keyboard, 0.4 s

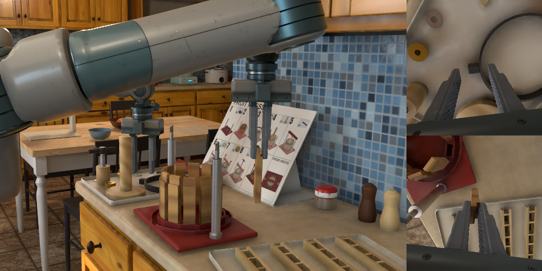R 129 234 1063, 0 100 -1, 100 0 2, 13. L -190 389 1510, 0 100 0, 97 0 -24, 46. Base. Camera 443, 0 18 98, 100 -1 0

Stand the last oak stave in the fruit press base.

R> a46 f47 w57 e2 x13
